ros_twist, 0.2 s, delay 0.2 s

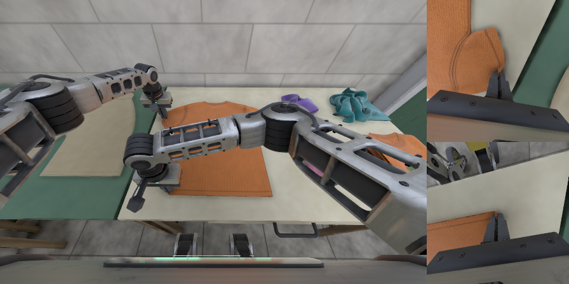R 277 143 794, 0 0 -100, 1 100 0, 3. L 620 229 795, 11 0 -99, 1 100 0, 4. Base. Head 0 52. Camera 114 0 1242, 62 0 -79, 0 -100 0

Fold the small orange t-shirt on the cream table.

right_twist: {linear: {x: 0.005, y: -0.031, z: 0.039}, angular: {x: 0.00, y: 0.00, z: 0.00}}
right_gripper: {position: 0.004}
left_twist: {linear: {x: 0.000, y: -0.080, z: 0.087}, angular: {x: 0.02, y: -0.10, z: 0.00}}
left_gripper: {position: 0.000}
cmd_vel: {linear: {x: 0.000, y: 0.000}, angular: {z: 0.00}}
head: {pan: 0.00, tilt: 0.00}
